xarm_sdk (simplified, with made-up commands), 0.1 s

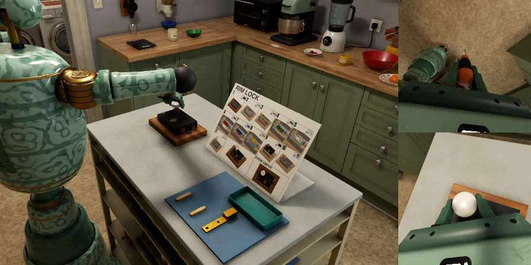R 563 -284 104, 58 0 -81, 0 -100 -1, 50. L 402 515 274, 0 -1 -100, 100 8 0, 28. Base. Camera -669 -955 797, 78 35 -52, 41 -91 0
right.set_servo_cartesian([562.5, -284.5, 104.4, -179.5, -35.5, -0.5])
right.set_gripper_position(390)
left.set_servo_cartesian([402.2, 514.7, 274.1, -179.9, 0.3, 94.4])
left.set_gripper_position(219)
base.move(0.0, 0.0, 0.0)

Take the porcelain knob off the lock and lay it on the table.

right.set_servo_cartesian([562.1, -284.8, 109.9, -179.6, -35.4, -0.5])
right.set_gripper_position(313)
left.set_servo_cartesian([402.2, 514.6, 274.4, -179.9, 0.3, 94.4])
left.set_gripper_position(0)
